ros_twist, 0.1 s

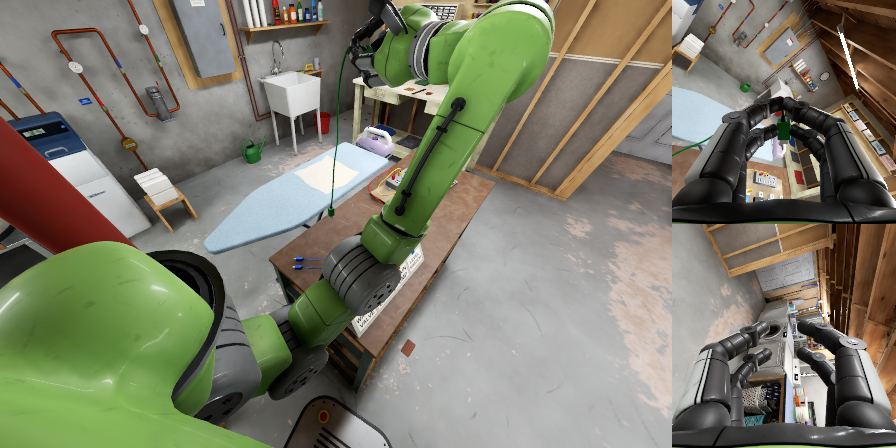R 579 -538 567, 90 -42 -11, 0 -24 97, 30, tips 18 -23 147, 18 23 147, -18 23 147, -18 -23 147. L 569 232 710, 57 82 -9, 57 -31 76, 0, tips 19 4 146, 18 -5 147, -18 -13 145, -18 14 146. Base. Head 29 46. Camera 104 37 778, 61 33 -72, 48 -88 0

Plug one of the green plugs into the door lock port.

right_twist: {linear: {x: 0.000, y: 0.000, z: 0.000}, angular: {x: 0.00, y: 0.00, z: 0.00}}
right_gripper: {position: 0.030}
right_thumb: {thumb_x: 0.000, thumb_y: 0.000, thumb_z: 0.000}
right_index: {index_x: 0.000, index_y: 0.000, index_z: 0.000}
right_middle: {middle_x: 0.000, middle_y: 0.000, middle_z: 0.000}
right_ring: {ring_x: 0.000, ring_y: 0.000, ring_z: 0.000}
left_twist: {linear: {x: 0.000, y: 0.000, z: 0.000}, angular: {x: 0.00, y: 0.00, z: 0.00}}
left_gripper: {position: 0.000}
left_thumb: {thumb_x: 0.000, thumb_y: 0.000, thumb_z: 0.000}
left_index: {index_x: 0.000, index_y: 0.000, index_z: 0.000}
left_middle: {middle_x: 0.000, middle_y: 0.000, middle_z: 0.000}
left_ring: {ring_x: 0.000, ring_y: 0.000, ring_z: 0.000}
cmd_vel: {linear: {x: -0.025, y: -0.256}, angular: {z: 0.33}}
head: {pan: 0.00, tilt: 0.00}
